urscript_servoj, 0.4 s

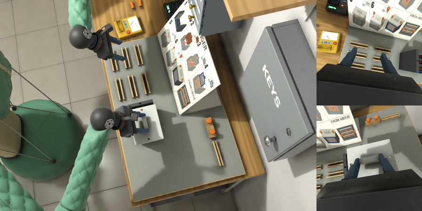R joints 45 51 -37 128 -136 89 46, 740 -259 173, 65 9 -75, 13 -99 0, 55. L joints 98 38 -98 131 -126 91 101, 673 64 191, 63 8 -78, 12 -99 0, 69. Torso joints 663. Camera 796 -669 1499, 1 34 -94, 99 -11 -3
servoj([0.7781, 0.8942, -0.6516, 2.2315, -2.3749, 1.5489, 0.7976]) # right
rq_move(127) # right
servoj([1.7063, 0.6641, -1.7037, 2.2842, -2.2027, 1.5908, 1.7671]) # left
rq_move(95) # left
set_torso([0.663])

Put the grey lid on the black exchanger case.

servoj([0.7804, 0.8831, -0.6610, 2.2369, -2.3875, 1.5584, 0.8045]) # right
rq_move(145) # right
